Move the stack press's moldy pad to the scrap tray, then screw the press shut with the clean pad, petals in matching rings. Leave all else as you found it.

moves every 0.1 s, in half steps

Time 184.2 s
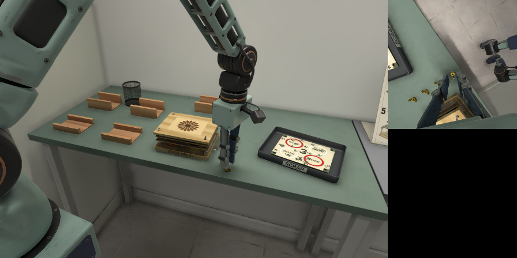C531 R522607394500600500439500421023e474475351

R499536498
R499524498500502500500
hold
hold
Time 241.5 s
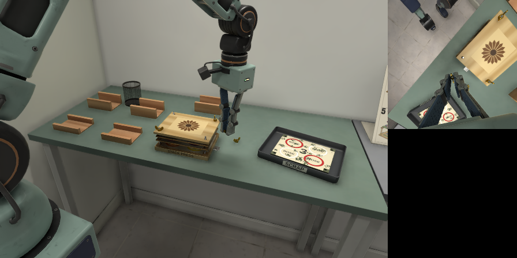C531 R522587407499600500437499578011e460474361

R453498508500466500500
R454500505500466500500
R455502507501466502500
R457504506501466502500
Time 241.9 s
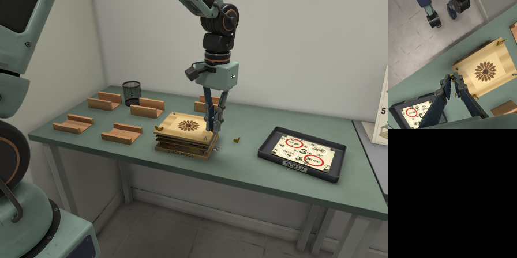C531 R511587409499600501417499556011e456470358

R471514504498470501500
R488520503500476500500
R498516501500486500500
hold
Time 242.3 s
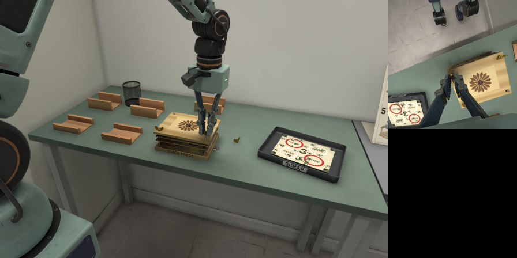C531 R507590409499600500408499540011e456470358

hold
R499502498
R497506499
R497508499
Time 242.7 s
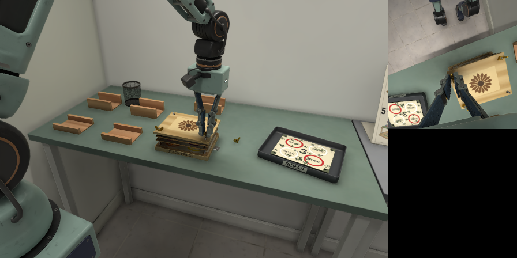C531 R507591409499600500408499540011e456470358

R498510501
R500510500
R500510500
R500510500
